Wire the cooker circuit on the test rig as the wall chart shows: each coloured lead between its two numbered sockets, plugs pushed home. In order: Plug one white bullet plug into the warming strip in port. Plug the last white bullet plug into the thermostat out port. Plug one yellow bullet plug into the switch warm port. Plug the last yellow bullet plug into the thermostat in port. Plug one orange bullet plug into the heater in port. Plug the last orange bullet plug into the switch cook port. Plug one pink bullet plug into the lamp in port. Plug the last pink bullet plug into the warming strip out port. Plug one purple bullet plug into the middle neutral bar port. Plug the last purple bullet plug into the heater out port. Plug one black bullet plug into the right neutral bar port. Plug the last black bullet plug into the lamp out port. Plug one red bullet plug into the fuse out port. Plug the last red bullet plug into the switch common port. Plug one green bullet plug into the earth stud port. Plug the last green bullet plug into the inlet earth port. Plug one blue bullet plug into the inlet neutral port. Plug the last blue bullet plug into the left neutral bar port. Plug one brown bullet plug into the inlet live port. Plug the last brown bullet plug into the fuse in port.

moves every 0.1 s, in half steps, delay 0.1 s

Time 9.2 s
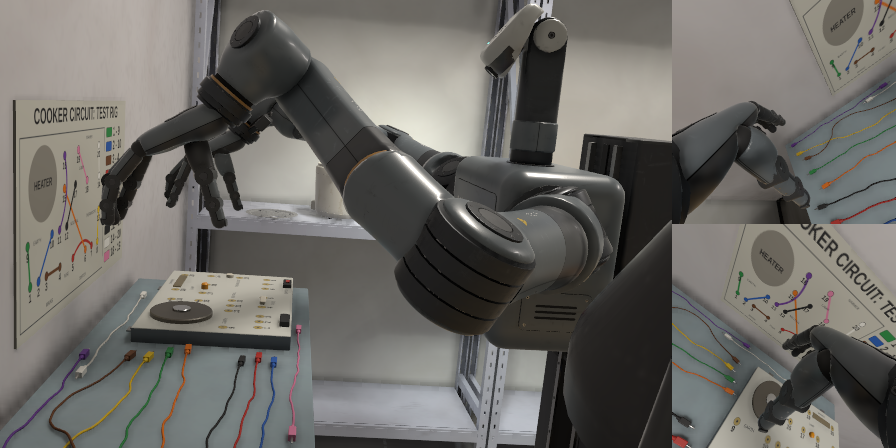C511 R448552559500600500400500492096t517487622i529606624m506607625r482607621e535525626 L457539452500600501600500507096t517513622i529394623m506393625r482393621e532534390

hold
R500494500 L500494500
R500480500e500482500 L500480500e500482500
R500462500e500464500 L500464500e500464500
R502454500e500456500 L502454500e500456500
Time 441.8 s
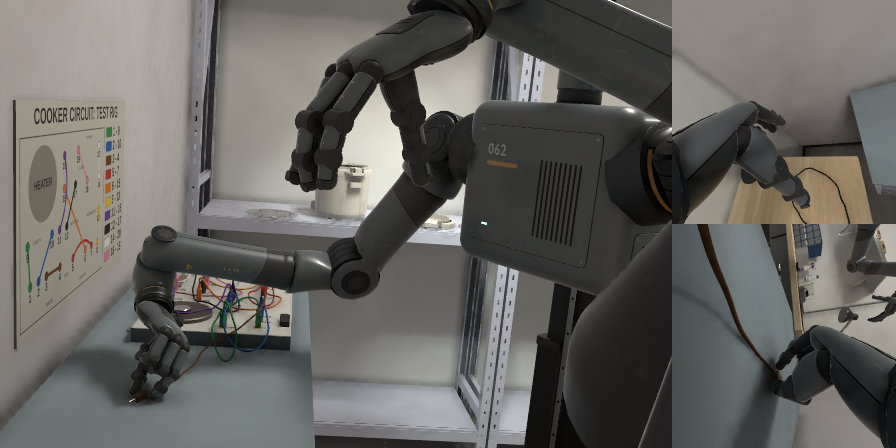C511 R439616501472572437578479441006t516531624i525563625m506544574r487540567e517577558 L510516395500600501584500554096t517513622i529394623m506393625r482393621e606512376

R500506500t501499500
Rt502499500
hold
Rt502502500i500498500
Rt502503500i500496500
hold
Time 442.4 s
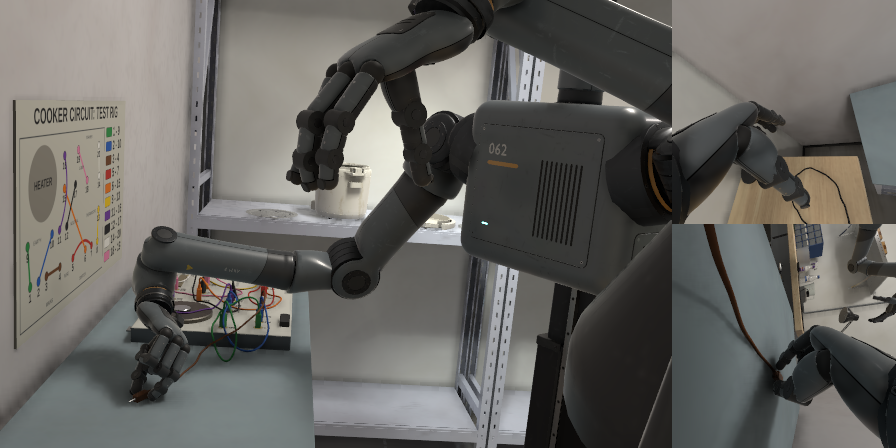C511 R439616501471572437578479441005t515531623i525562625m506544574r487540567e517577559 L510516395499600501584500554096t517513622i529394623m506393625r482393621e606512376

Rt501504501i499495500
Ri500494500
Rt501504500i500493499
Rt501506499i499492499
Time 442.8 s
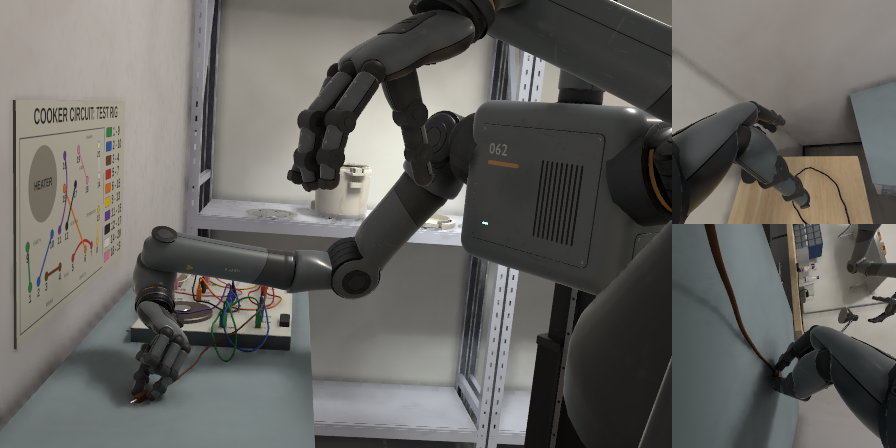C511 R439616501472572436578479441000t516535624i525560626m506544574r487540567e517577558 L510516395499600501584500554096t517513622i529394623m506393625r482393621e606512376

Rt501503499i500495498
Rt501510497i499487495m500500499r500500499
Rt502518493i498479490m500500497r500500497
Rt503523490i498473487
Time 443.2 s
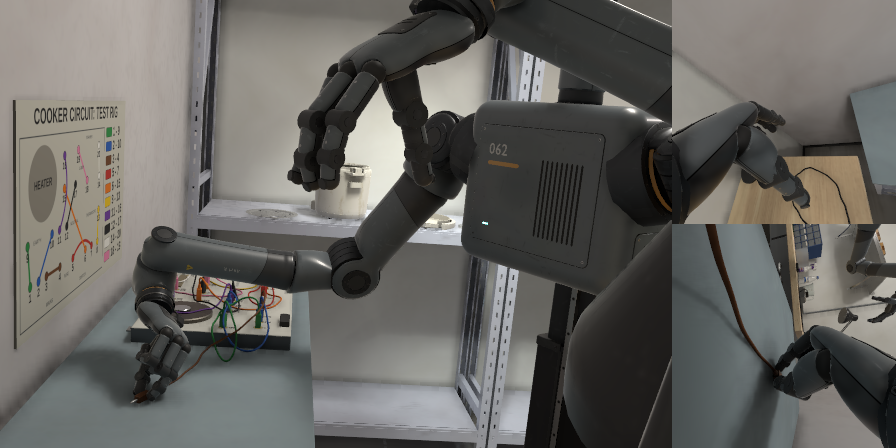C511 R439616501472572436578478441000t516537623i524558626m506544574r487540566e517577558 L510516395499600501584500554096t517513622i529394623m506393625r482393621e606512376

R498506504t505521491m500500497r500500497
Ri498475488m500500497r500500497
Rm500500497r500500497
Rt508519493m500500497r500500497
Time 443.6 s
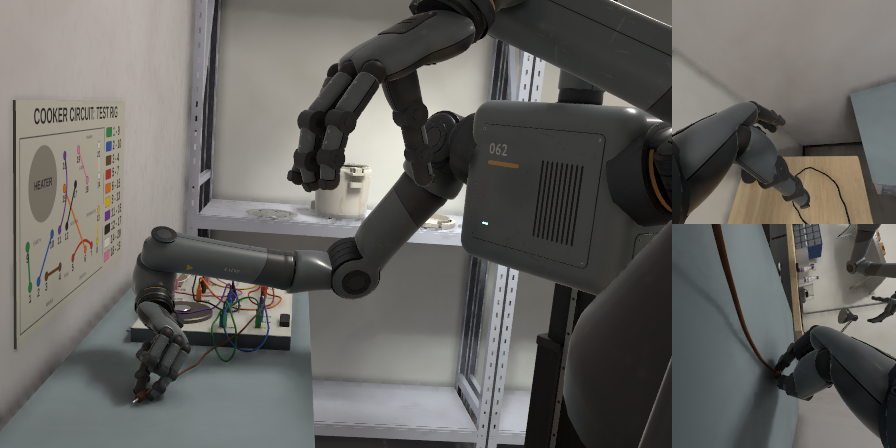C511 R439616501472572436578478441000t513540622i524558625m506544570r487540562e517577558 L510516395499600501584500554096t517513622i529394623m506393625r482393621e606512376

hold
Rm500500497r500501497
R498502504 L496500502
R502478506i498474488m500500497
